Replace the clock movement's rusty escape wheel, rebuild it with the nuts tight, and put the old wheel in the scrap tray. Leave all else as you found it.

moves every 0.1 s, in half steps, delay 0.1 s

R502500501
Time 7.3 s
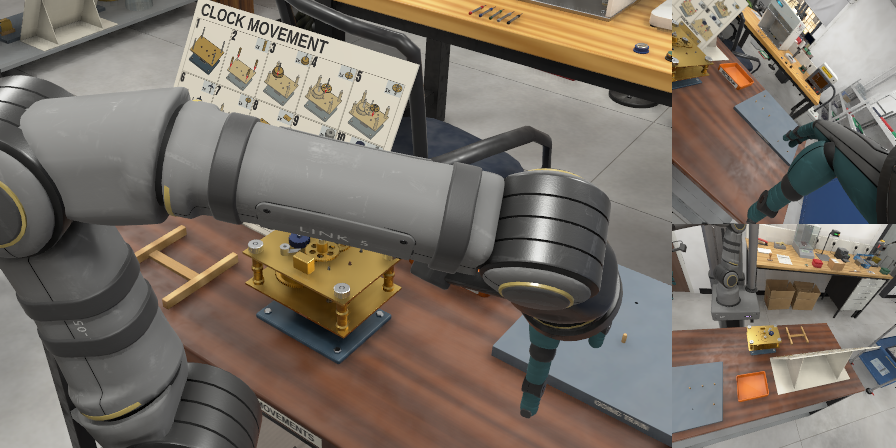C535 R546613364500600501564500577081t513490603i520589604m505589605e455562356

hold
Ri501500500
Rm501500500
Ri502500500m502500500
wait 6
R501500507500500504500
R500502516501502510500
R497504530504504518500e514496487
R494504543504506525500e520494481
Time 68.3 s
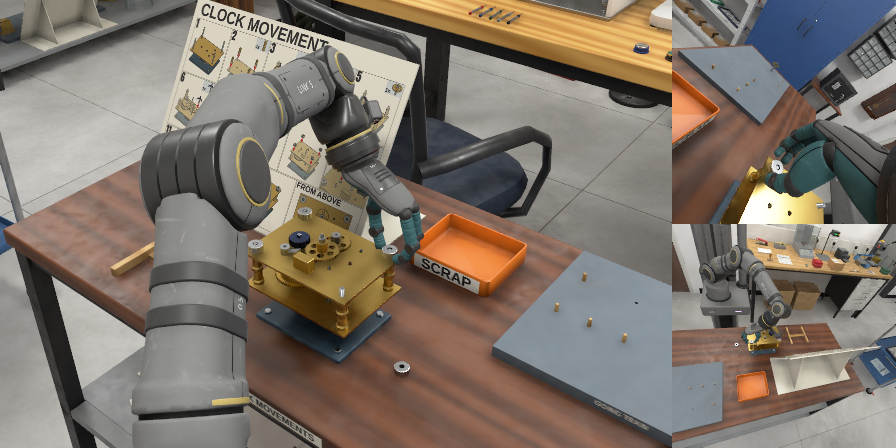C535 R519646448500600500559500419018t512524604i520555605m505555605e479590393

Rt500499500i500496500m500496500
Ri500496500m500496500
Ri500496500m500496500
Rt501505499i500500499m500500499
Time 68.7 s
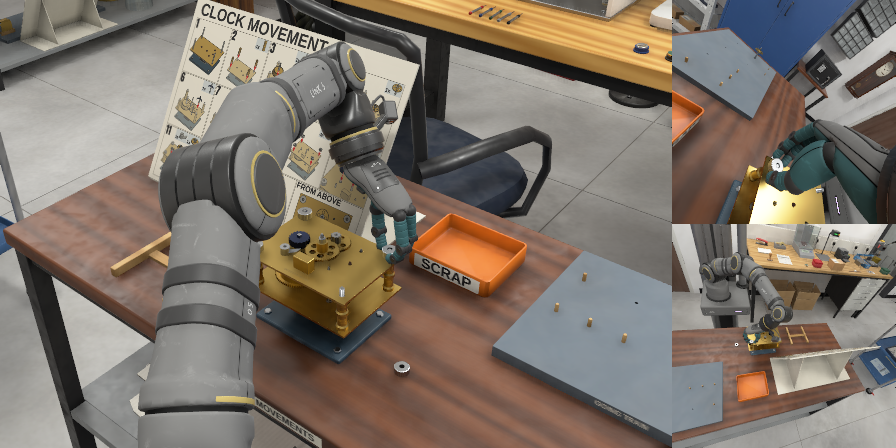C535 R519646447500600500553500415015t512524605i520551605m505551605e480591394

Rt501511497i500499499m500498498
R502500499500490500500t502516496i499496499m500496498
R504498499500452500500i499494499m500494498
R503498497500410500500t501513496i499494498
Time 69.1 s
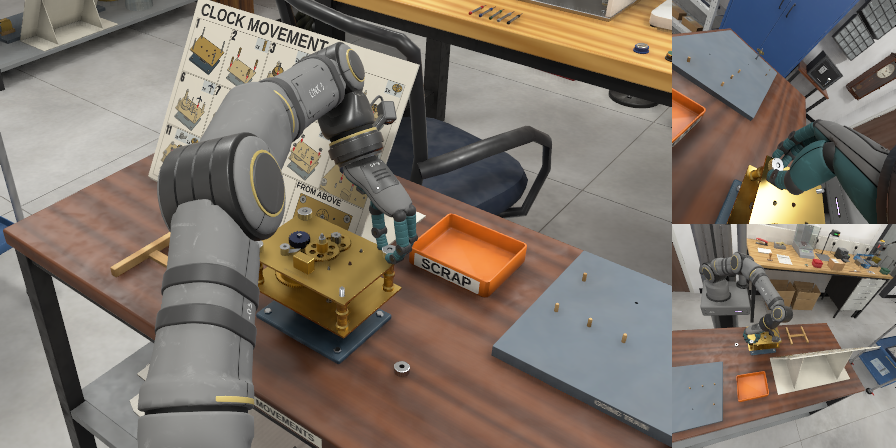C535 R519646448500600500556500417012t513526604i520551605m505551605e479591393

R503498497500380500500
R503498497500370500500
R504498499500366500500m500496498
R502498499500366500500
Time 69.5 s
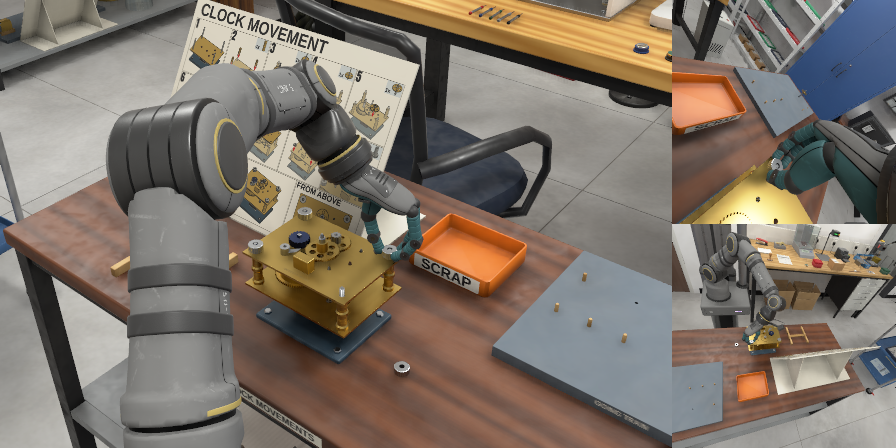C535 R519646447500600500595500470011t513526604i520550605m505549604e474577382

R502500499500366500500
R501500497500368500500
R501500497501376502500
R501500497501384502500
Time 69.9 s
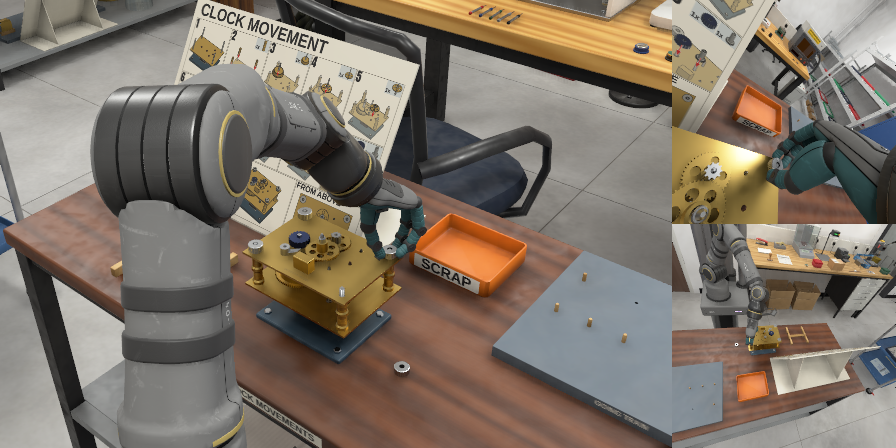C535 R519646447500600499589500546011t513527604i520551605m505549604e477566366

R502500499501394502500
R502500499502404499500
R502500499502412499500
R502500499500412500500
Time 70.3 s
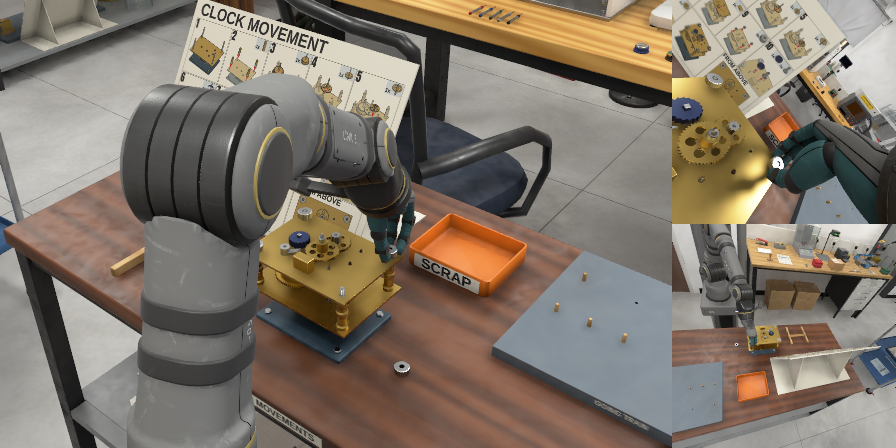C535 R519646447500600499545501589011t513528604i520552605m505551605e483563358

R502500499501406502500
R503500501501400504500t500510497i499491497
R501500502502388506500
R501500502502378506500
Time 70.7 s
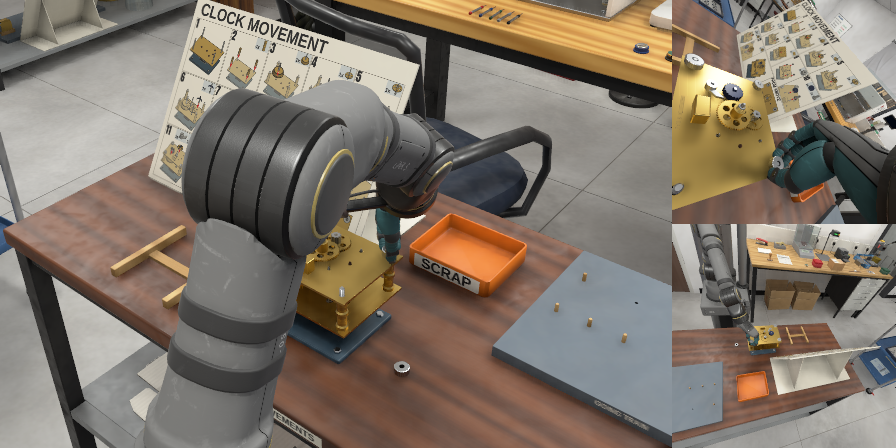C535 R519646447502600499484501599011t513528604i521552605m505551605e496565358

R500500500499368504500
R500498500499366504500
R502500499499366504500
R502500499499366504500i498494498
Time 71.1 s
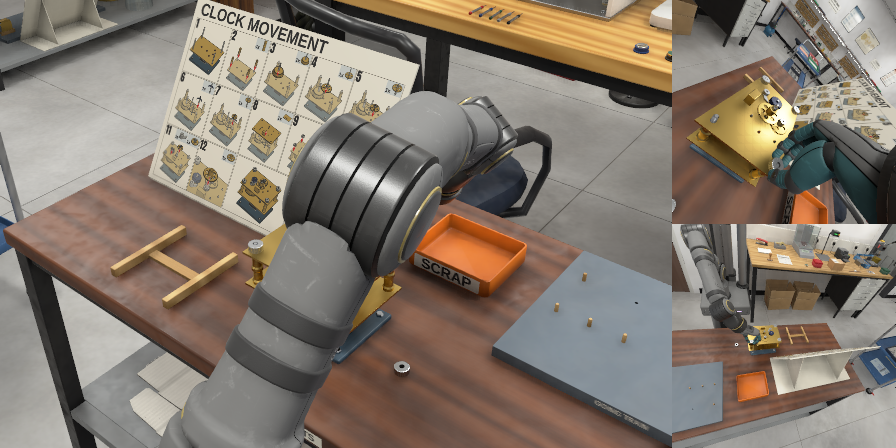C535 R519646448501600500419501559011t512527604i521551605m505550604e510576366

R502500499499366503500
R501500497499372503500
R501500497499406503500
Rt501509497i499494498m500496498
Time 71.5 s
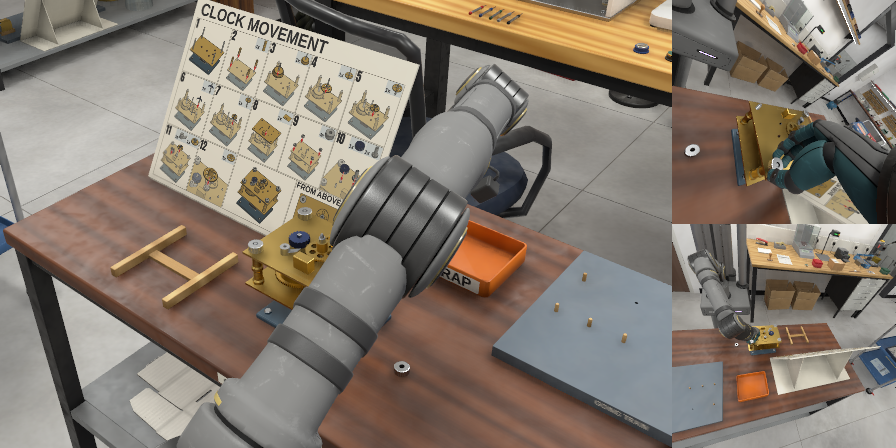C535 R519646448501600501400501496011t512527604i520551605m505550604e515589378

R503500497498482501500t500504499i500498499m500499499
R503498497498500501500t500499500i500501500m500501500
R501498497498538501500t500499500i500501500m500501500
R501498497500582500500t500498500i500502500m500502500
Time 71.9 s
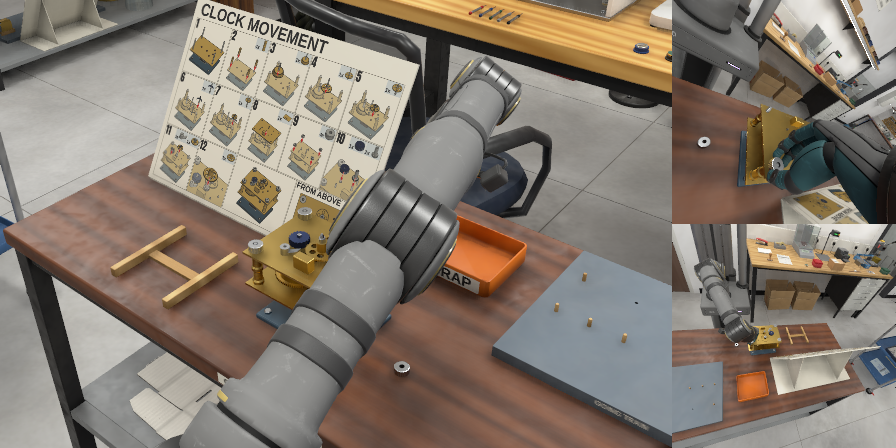C535 R519646448500600500401500487014t512526604i520553605m505551605e514594382

R501498497500616500500t500498500i500502500m500502500
R501498496500632500500t500497500i500503500m500503500
R501498497501636502500t500498500i500501500m500502500
R503498497503636501500i500501500m500502500
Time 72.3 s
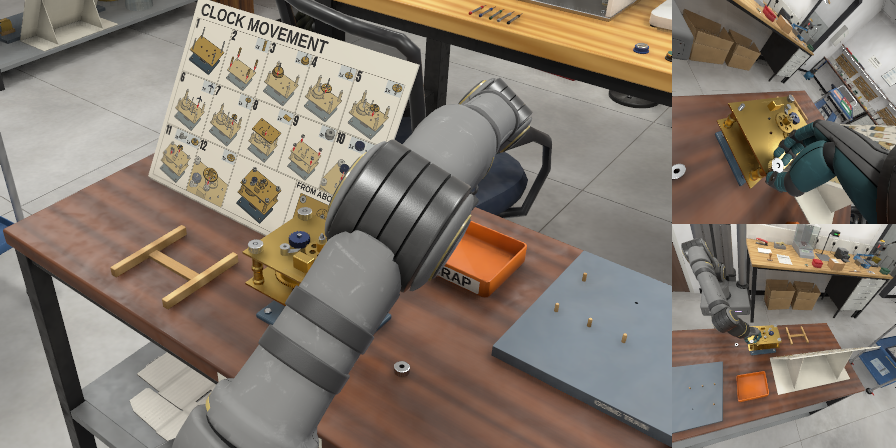C535 R519646448501600499416501554019t512523604i520555605m505554605e512578367

R503500497502636499500m500502500
R503500497502636499500
R501498497502626499500i500501500
R503498497502616499500
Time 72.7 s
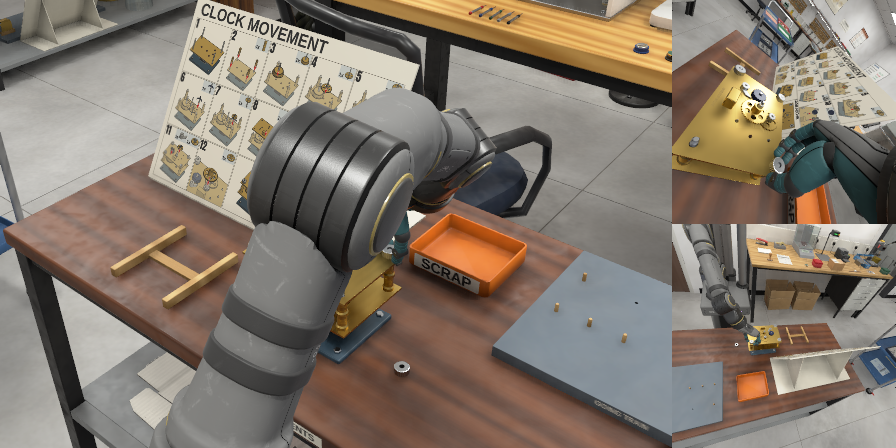C535 R519646447500600499469501595021t512523604i520556605m505556605e502568359

R502498499502606499500
R500496500502598499500
R499496503502592499500
R501496502502590499500
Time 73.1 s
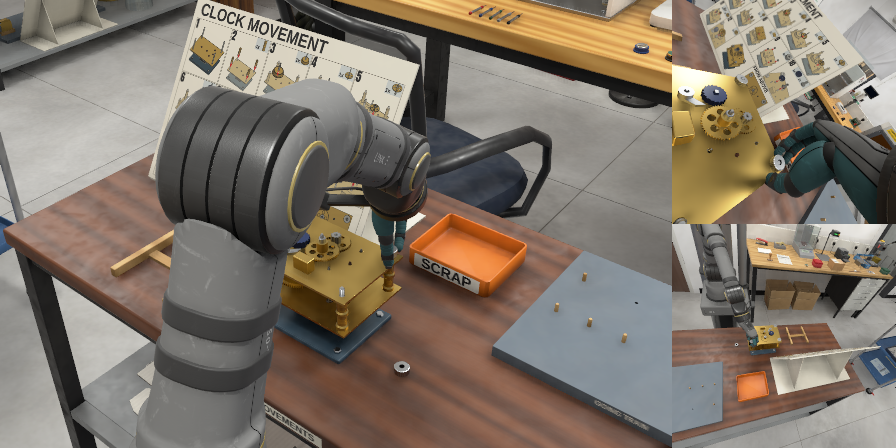C535 R519646447500600498530502595021t512523604i520556605m505556605e489563357

R501496502502596499500
R503496501501602497500
R505494503501614496500
R505494503501624496500
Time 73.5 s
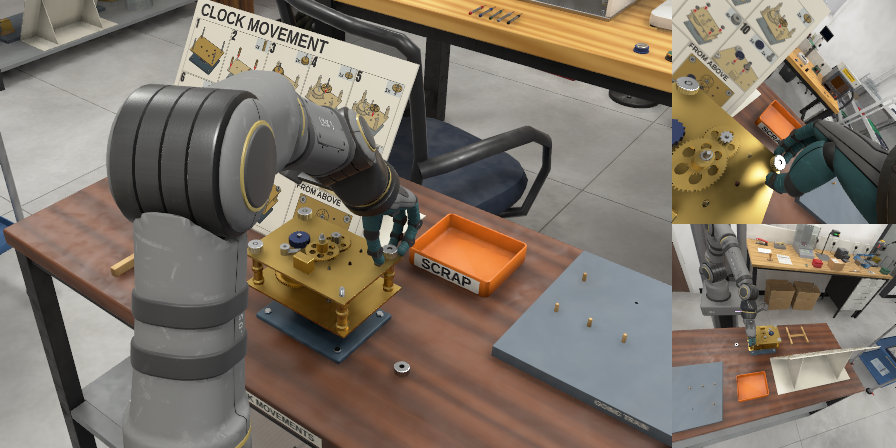C535 R519646447498600499576502565021t512523604i520556605m505556605e481563360

R505496503501632496500
R503496501501634496500e465558595
R501498502499636496500
R498498501499636498500
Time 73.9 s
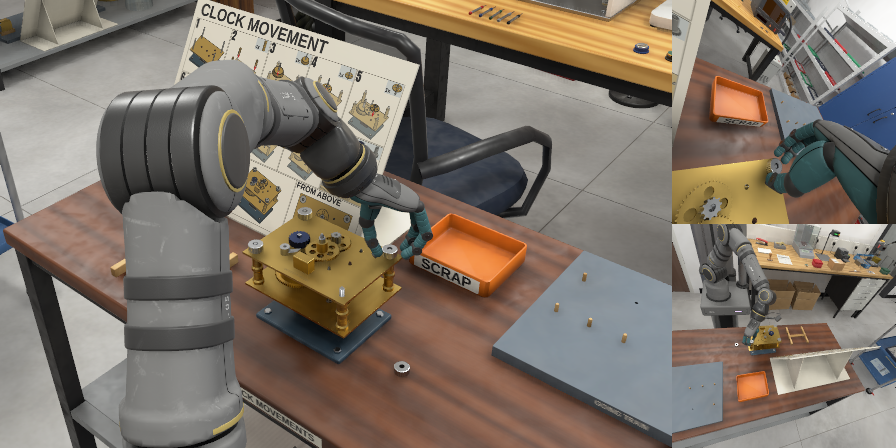C535 R519646447499600500600501495021t512522604i520556605m505556605e476569372

R498500501499636498500t501500500
R499500498499634498500t501501500
R499502498498602501500t501505500i500496500m500496500
R499502498498558501500t500505500
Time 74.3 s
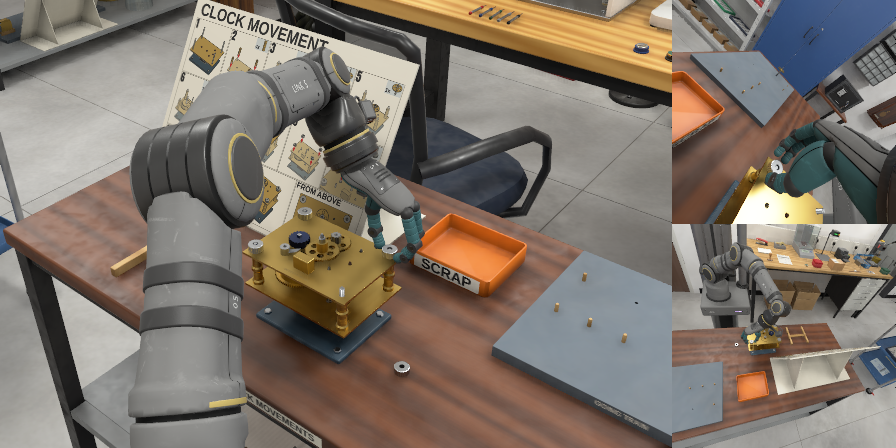C535 R519645447501600501562500421020t513523604i520556605m505556605e477588392

hold
Rt500499500i500496501m500496501
R501500497500502500500m500496501
Ri500495500m500495500
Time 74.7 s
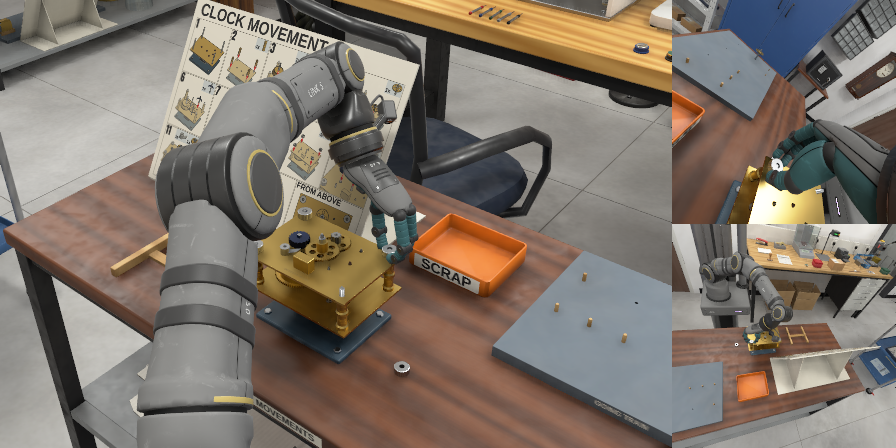C535 R519646447500600500554500416015t513524605i520552606m505552605e479591393

Ri500493500m500501500
Rt500503499i500497499m500498499
R501498502501486502500t500508498i499496498m500496498
R503498501500448500500t501510498m500494498
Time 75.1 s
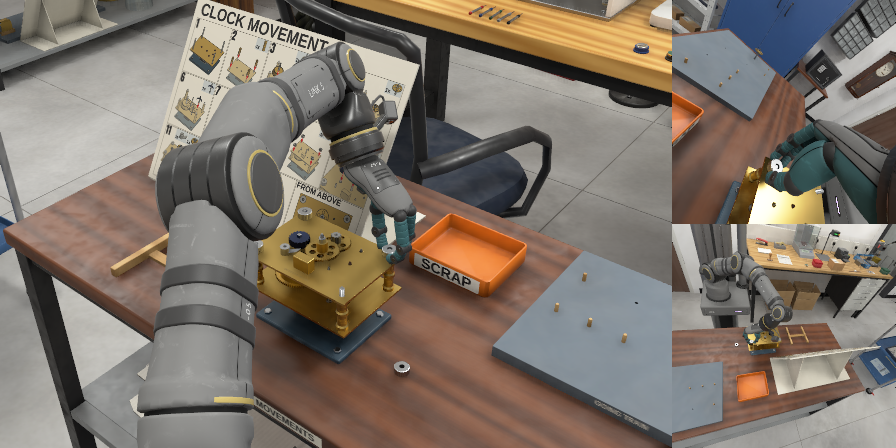C535 R519646447500600500555500416012t513524604i521549606m506550606e479591393

R502498499500408500500i498495498
R501498497500380500500t501510497m499494497
R499498498500368500500t500511497i499494498m499493497
R499498498500364500500t500513496
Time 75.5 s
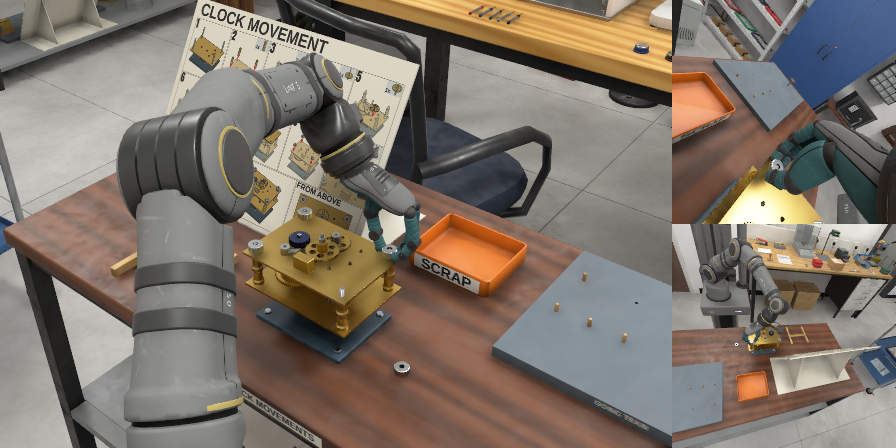C535 R519646447500600500592500462011t514525604i520549605m505549605e473577382

R499500498500364500500i499493498
R499500498500366500500
R501500497500368500500
R501500496500376500500t499513496
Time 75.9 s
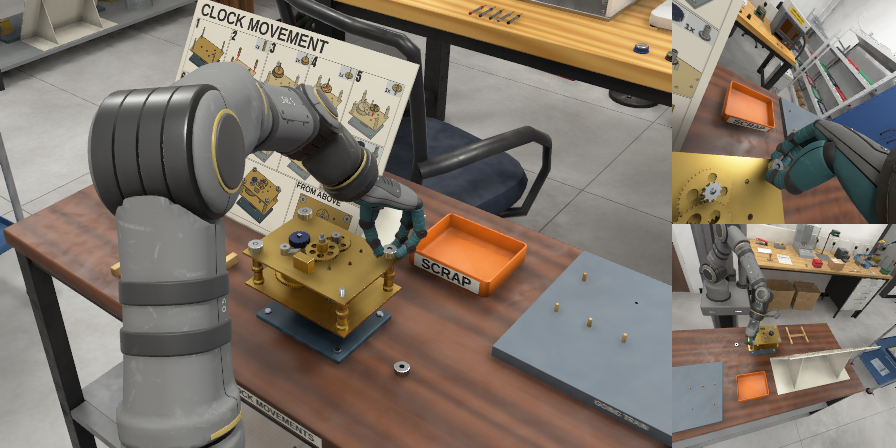C535 R519646448500600500595500530011t514526604i521549606m505549605e475568370

R499500496500384500500
R501500496500394500500
R503500497500404500500
R503500497500410500500t499510497i498492497m500491496
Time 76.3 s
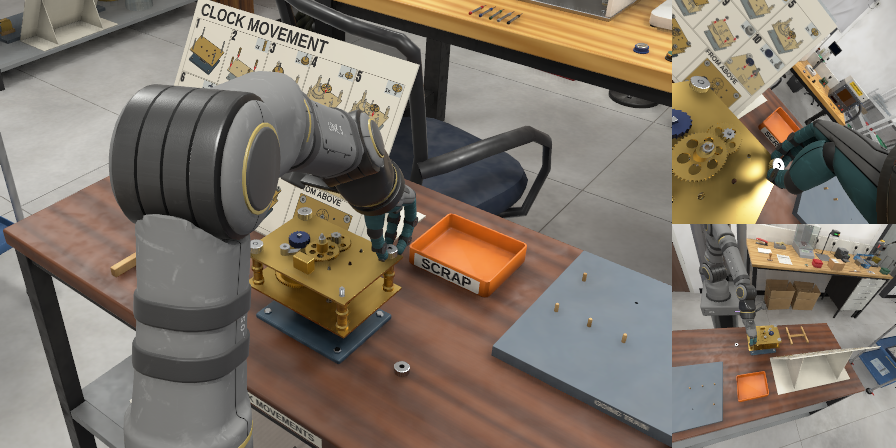C535 R519646448500600499556501583010t513527604i521549606m505551606e482563359

R503502497500410500500
R503502497501406502500
R503500497501398502500
R503500497501386504500
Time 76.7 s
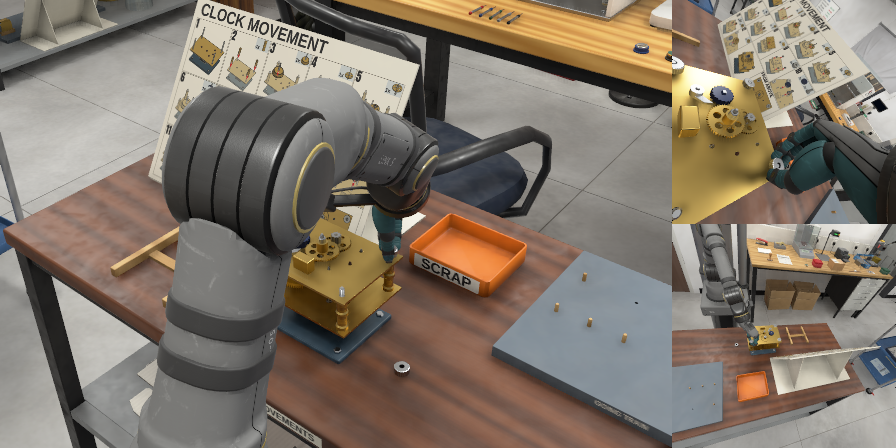C535 R519646447501600499498501600010t513527604i521549606m506551606e493564357

R504500499501376504500
R504500499501368504500
R504500499501366504500
R504500499499366504500
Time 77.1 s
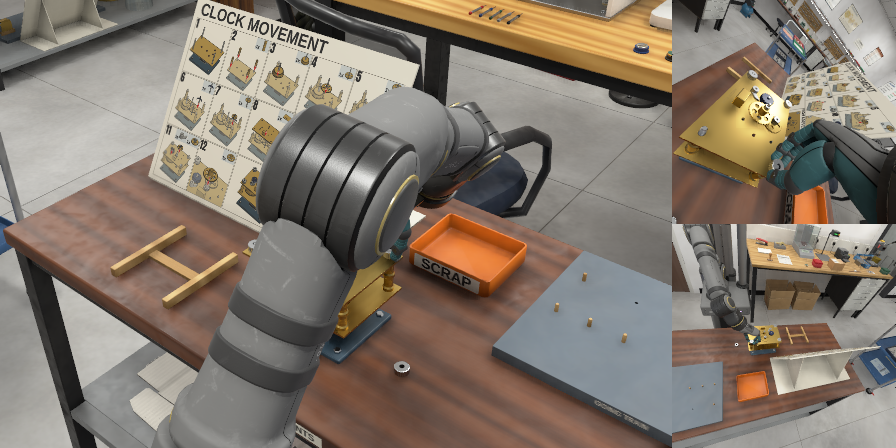C535 R519645448501600500438501579011t513526604i520548606m506550605e503570362

R506500498499366503500t500512496
R506500498499366503500
R506500498499374503500
R506500498498410501500
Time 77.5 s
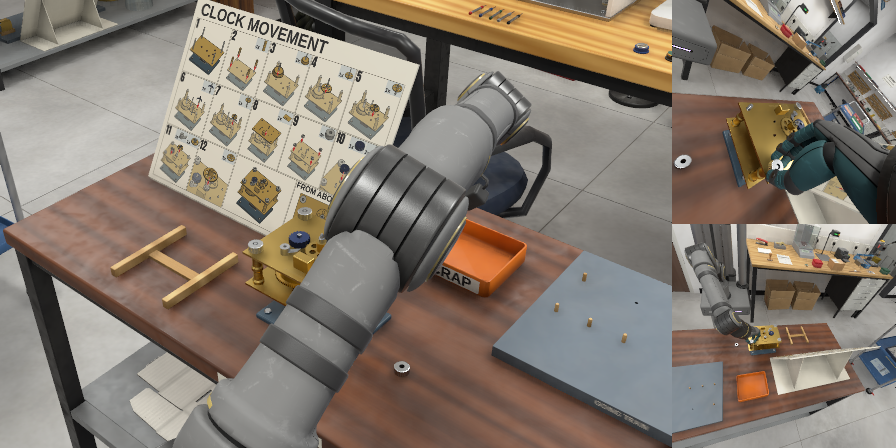C535 R519645447501600501401500512011t514526604i520548606m506550605e514585374

R504500499498452501500t499509497i499495498m499495498
R504500499t499503499i499498499m500498499
R504500499498504501500t500499500i500501500m500501500
R504500499500544500500t500498500
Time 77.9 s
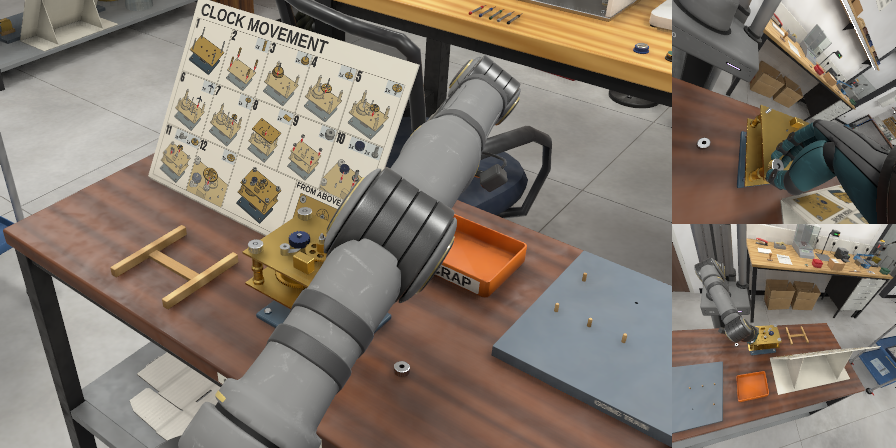C535 R519645447500600500402500482012t514525604i520549606m506550605e514595383

R504500499500586500500t500498500i500501500m500502500
R501498497500618500500t500497500i500502500m500502500
R503498497501630502500t500497500i500504499m500504499
R503498497501634502500t500499500
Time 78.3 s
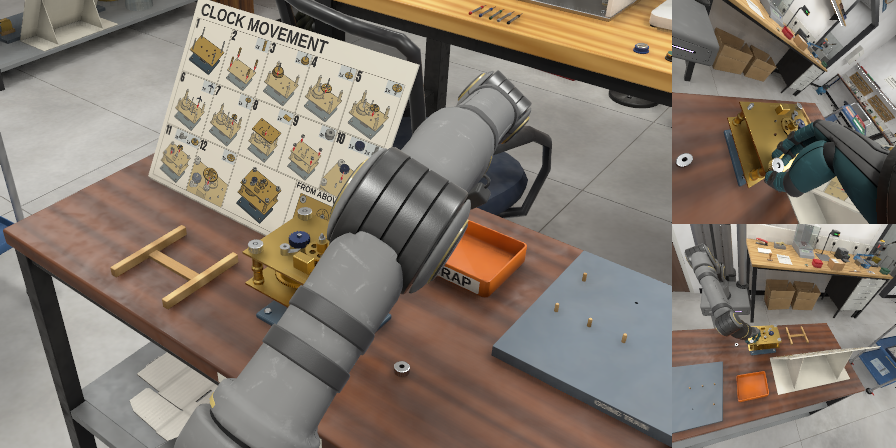C535 R519646448501600500404501529017t514523604i521552606m506553606e514585375

R503498497501636502500i500504500m500503500
R503498497500636500500t499500500
R503500497502634499500i499502500
R501500497502626499500
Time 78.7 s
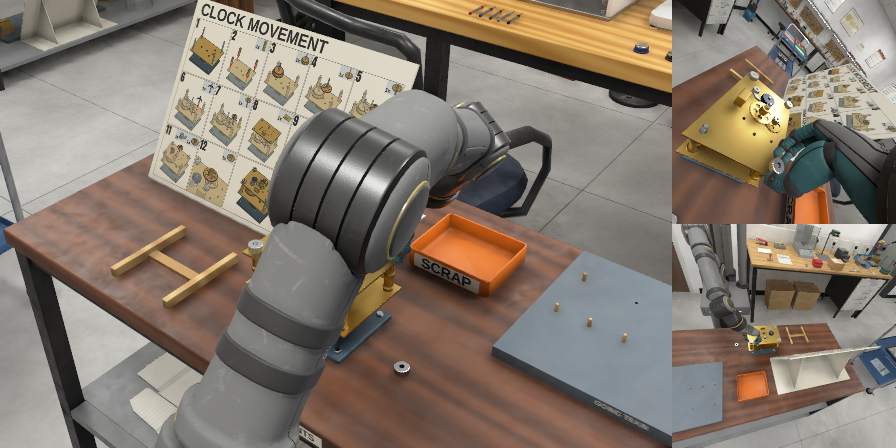C535 R519646447500600499453501588022t513522604i521556605m506556605e505570362

R501498497502616499500
R502498499502606499500
R500496500502596499500
R499496503502590499500
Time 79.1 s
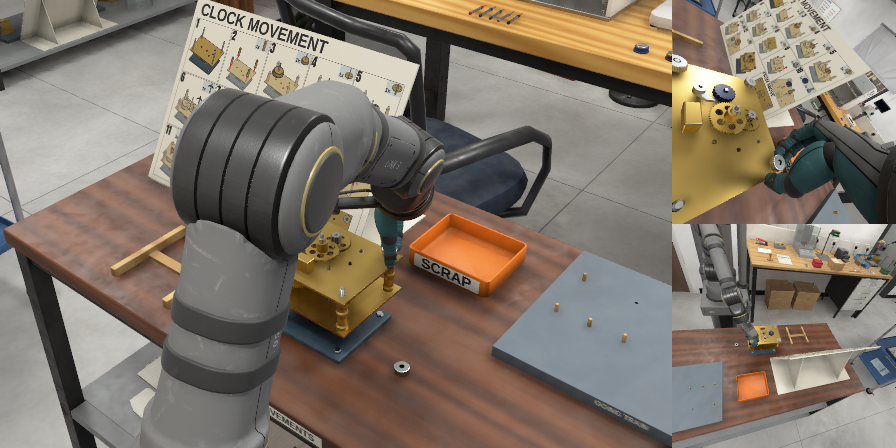C535 R519646447500600499525501597022t513522604i520557605m506556605e489563357

R499496503502590499500
R501496502502596499500
R505496503501604497500
R507496502501616496500
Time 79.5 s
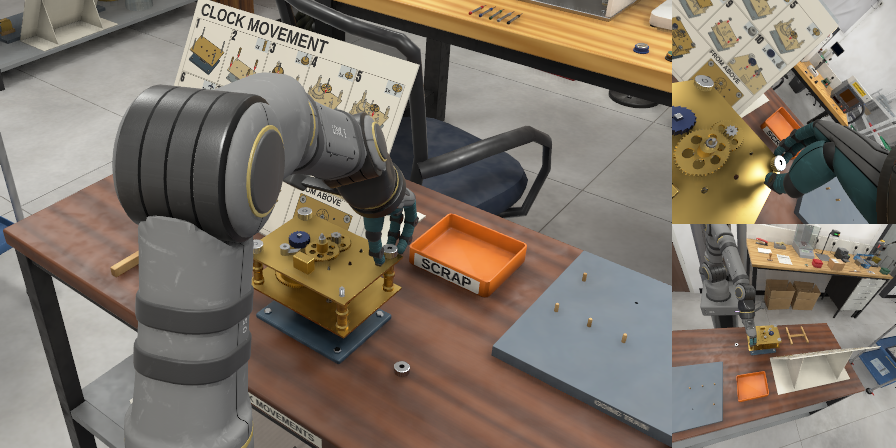C535 R518646447498600499566502575022t513522604i520557605m506557605e482563359

R505496503500626494500
R503496503501632496500
R503496501499634496500
R502498499499636498500
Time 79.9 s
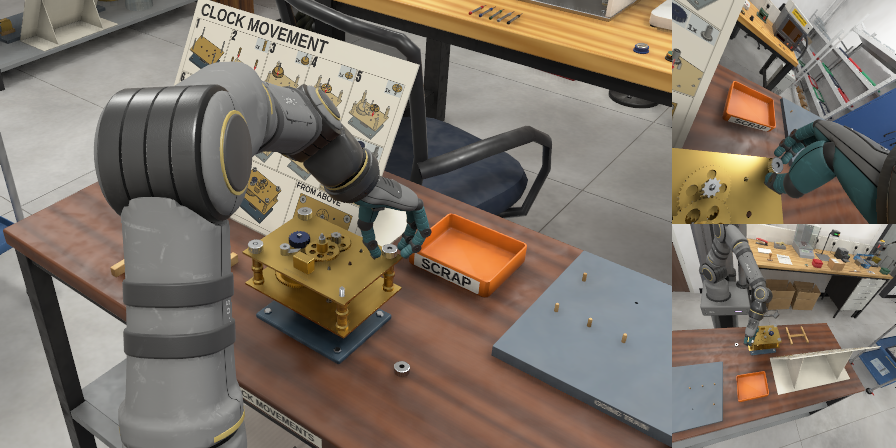C535 R519646447499600501599501512022t513522604i520557605m506557605e476567369

R500500500497636499500
R498500501497634499500
R498500501497630499500t500501500i500499500m500498500
R499500498498598501500t500504500i500496500m500495500
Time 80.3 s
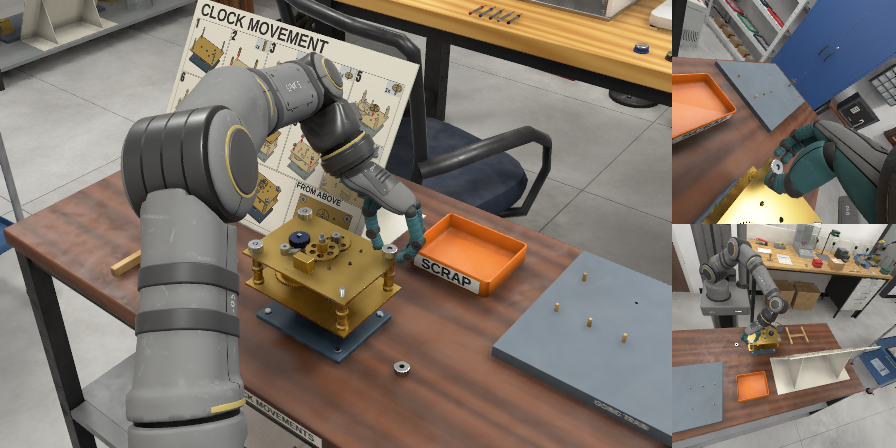C535 R519645448500600501572500431022t513522604i520557605m506556605e477584389

R499502498498556501500m500495500
Rt500504500i500496500m500495500
Rt500503500i500496500m500494500
Rt500498500i500496500m500499499
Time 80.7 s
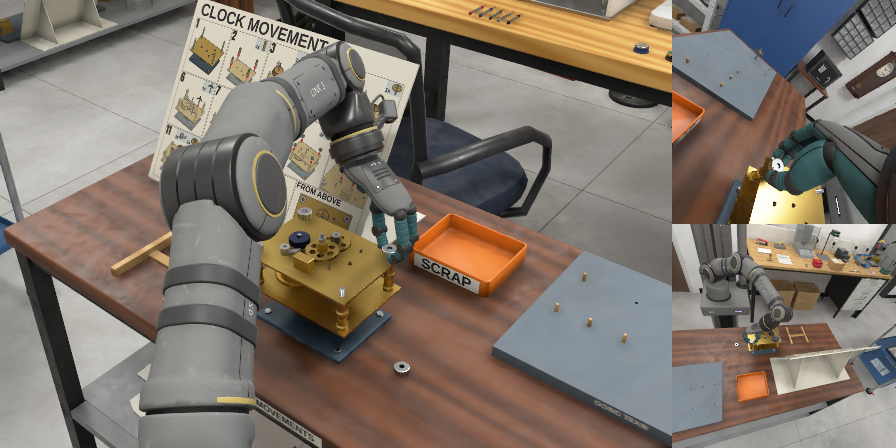C535 R519646448500600500554500416014t513525604i520553605m506552606e480591393

R501498497t499500500i500499500m500498499
Rt500505498i500499499m499497498
Rt501510498i499497499m499494498
R502498499500484500500i499496499
R502498499500446500500i499496499
R502498499500406500500t500509498
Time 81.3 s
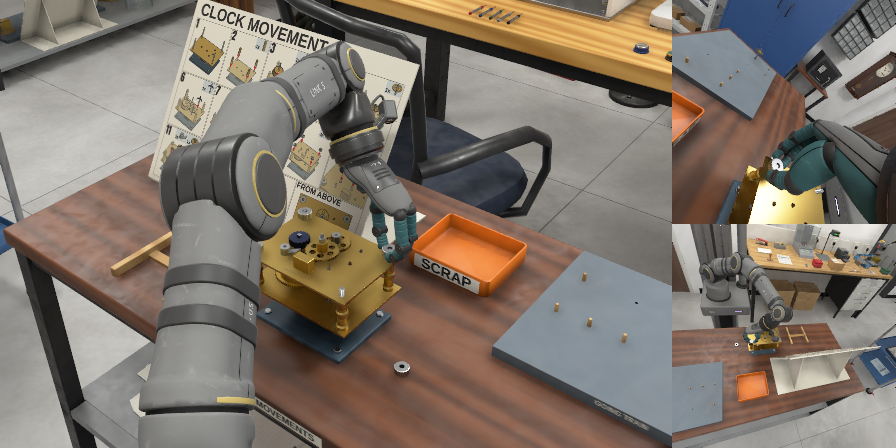C535 R519646447500600500555500416012t513526604i520551605m505549605e479590393

R501498497500382500500
R501500497500372500500t500509497i500496498m500495498
R501500497500370500500t500511497
R501500497500370500500t500512496i499495498m500494497
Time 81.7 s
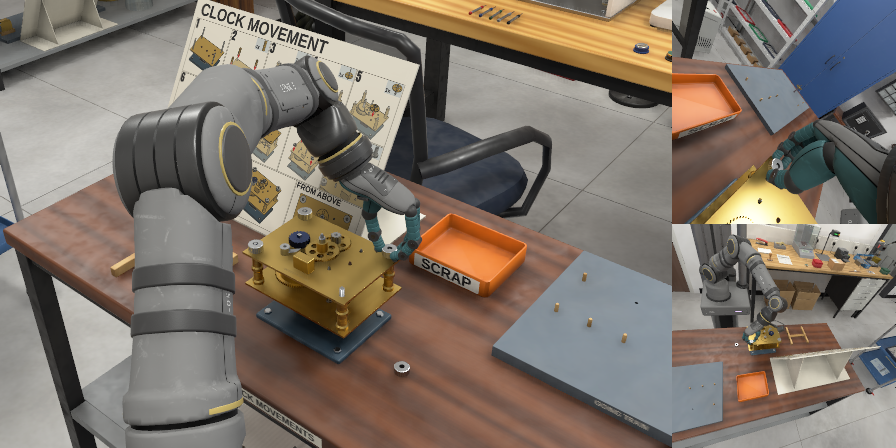C535 R519645447500600500593500462011t513526604i520550605m505549605e474577382

R501500497500372500500t500513496
R501500497500372500500
R501500497501376502500t499512496
R501500497501382502500
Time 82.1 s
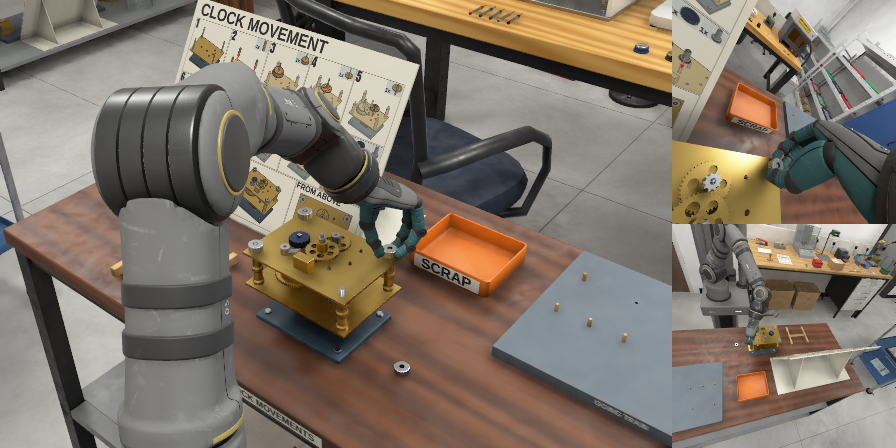C535 R519646447500600500593500537010t514527604i520551605m505549605e477566366

R501500497500394500500
R502500499500404500500
R504500499500412500500t498510497i499493498m500492497
R504500499501412502500
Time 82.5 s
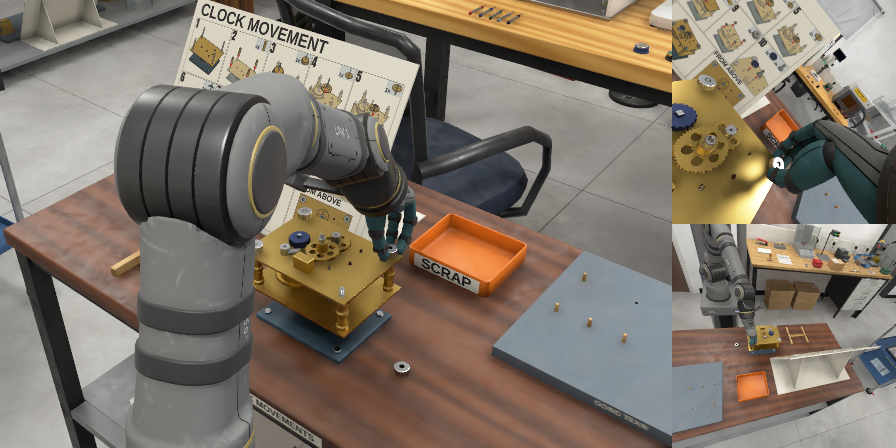C535 R519645447500600499551501586010t513528604i520552605m505550605e483563358

R504500499501410502500
R502500499501404502500
R503500501501392504500
R503500501501380504500
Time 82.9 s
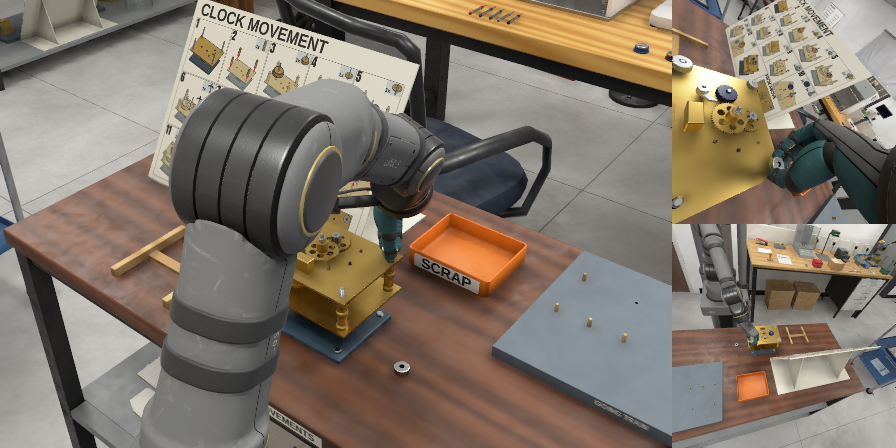C535 R519645447502600499493501600010t512528604i520551605m505550605e495565358

R503500501502374506500
R502498499500382506500
R504498499499406504500
R504496499499430504500
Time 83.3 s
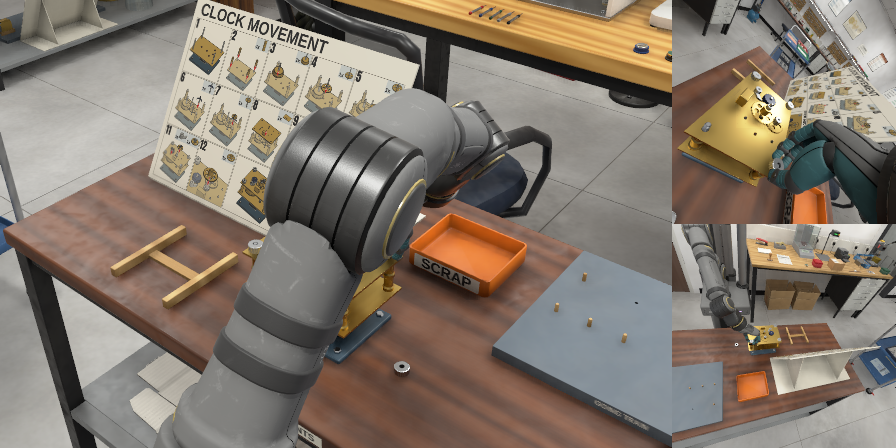C535 R519645447502600500436501577010t512527604i520550605m505550605e506571363

R504494499499446503500
R502492499501458502500
R502494499500474500500t501507498i499496499m501494497
hold
